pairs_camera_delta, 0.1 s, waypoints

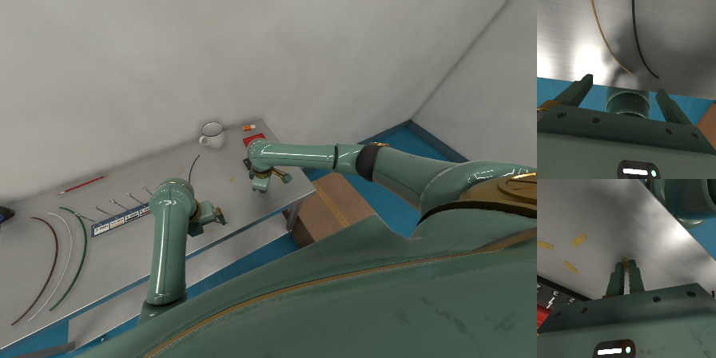R -18 37 686, 1 53 85, -22 83 -51, 10. L -201 154 555, 0 54 84, 92 -33 21, 110. Camera 612, 0 -54 -84

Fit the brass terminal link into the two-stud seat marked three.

R: position x=+0 y=+17 z=-8 rotation rx=-0.4 ry=-11.5 rz=-18.5 grip=+1 | L: position x=+0 y=+0 z=+0
